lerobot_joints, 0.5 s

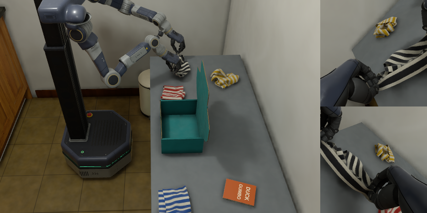R joints 10 28 -41 89 -1 -77 32, 548 -66 872, 2 0 -100, 100 2 2, 0, tips 16 44 122, 21 58 124, 4 58 124, -13 54 122, -27 57 109. L joints 39 54 -82 84 32 -59 35, 586 125 871, 3 -1 -100, -98 21 -3, 0, tips 16 -43 121, 21 -57 124, 4 -58 124, -12 -56 122, -28 -57 109. Torso joints 611. Base. Camera 448 -1612 2044, 1 72 -69, 100 -2 0
{"right_j1.pos": 10.3, "right_j2.pos": 27.7, "right_j3.pos": -41.4, "right_j4.pos": 89.2, "right_j5.pos": -1.1, "right_j6.pos": -76.6, "right_j7.pos": 31.8, "right_grip.pos": 0, "right_thumb_x.pos": 16.0, "right_thumb_y.pos": 43.6, "right_thumb_z.pos": 121.6, "right_index_x.pos": 21.3, "right_index_y.pos": 57.8, "right_index_z.pos": 124.4, "right_middle_x.pos": 4.0, "right_middle_y.pos": 57.7, "right_middle_z.pos": 124.3, "right_ring_x.pos": -12.5, "right_ring_y.pos": 54.5, "right_ring_z.pos": 121.6, "right_little_x.pos": -27.4, "right_little_y.pos": 56.6, "right_little_z.pos": 109.1, "left_j1.pos": 38.5, "left_j2.pos": 53.9, "left_j3.pos": -82.4, "left_j4.pos": 83.6, "left_j5.pos": 32.0, "left_j6.pos": -59.1, "left_j7.pos": 35.1, "left_grip.pos": 0, "left_thumb_x.pos": 16.3, "left_thumb_y.pos": -43.2, "left_thumb_z.pos": 121.3, "left_index_x.pos": 20.9, "left_index_y.pos": -57.3, "left_index_z.pos": 124.0, "left_middle_x.pos": 4.2, "left_middle_y.pos": -58.0, "left_middle_z.pos": 123.7, "left_ring_x.pos": -12.4, "left_ring_y.pos": -55.9, "left_ring_z.pos": 121.6, "left_little_x.pos": -27.9, "left_little_y.pos": -57.1, "left_little_z.pos": 109.3, "t1.pos": 610.6, "forward.pos": 0.0, "left.pos": 0.0, "turn_left.pos": 0.0}

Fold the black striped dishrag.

{"right_j1.pos": 9.5, "right_j2.pos": 33.1, "right_j3.pos": -39.4, "right_j4.pos": 91.8, "right_j5.pos": 3.5, "right_j6.pos": -82.9, "right_j7.pos": 28.6, "right_grip.pos": 0, "right_thumb_x.pos": 16.7, "right_thumb_y.pos": 49.2, "right_thumb_z.pos": 119.5, "right_index_x.pos": 20.6, "right_index_y.pos": 53.1, "right_index_z.pos": 123.1, "right_middle_x.pos": 4.0, "right_middle_y.pos": 57.1, "right_middle_z.pos": 124.1, "right_ring_x.pos": -12.5, "right_ring_y.pos": 54.4, "right_ring_z.pos": 121.7, "right_little_x.pos": -27.0, "right_little_y.pos": 57.3, "right_little_z.pos": 109.1, "left_j1.pos": 38.6, "left_j2.pos": 56.9, "left_j3.pos": -79.0, "left_j4.pos": 89.1, "left_j5.pos": 33.9, "left_j6.pos": -66.6, "left_j7.pos": 36.9, "left_grip.pos": 0, "left_thumb_x.pos": 16.3, "left_thumb_y.pos": -48.0, "left_thumb_z.pos": 119.4, "left_index_x.pos": 20.6, "left_index_y.pos": -53.7, "left_index_z.pos": 122.7, "left_middle_x.pos": 4.2, "left_middle_y.pos": -58.3, "left_middle_z.pos": 123.7, "left_ring_x.pos": -12.4, "left_ring_y.pos": -54.9, "left_ring_z.pos": 121.6, "left_little_x.pos": -27.9, "left_little_y.pos": -57.0, "left_little_z.pos": 109.4, "t1.pos": 610.7, "forward.pos": 0.0, "left.pos": -0.1, "turn_left.pos": 0.0}
